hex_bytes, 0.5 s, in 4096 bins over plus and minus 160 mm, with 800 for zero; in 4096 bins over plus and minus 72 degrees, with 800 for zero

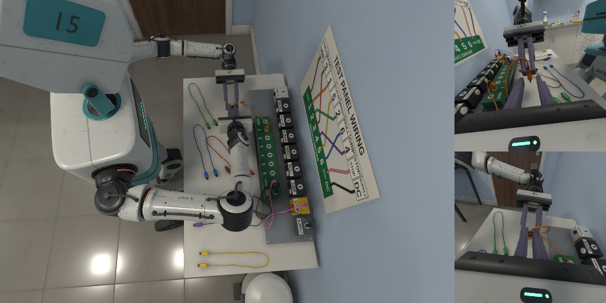R 27 923 560, -6 50 86, 100 0 7, 11. L 26 952 576, 6 26 -96, -100 0 -6, 33. Base. Camera 1069, 1 93 36, 100 -1 0

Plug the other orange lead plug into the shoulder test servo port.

7F18ED7DA78D7AE878FFF8017FE631800800800BE0800800800
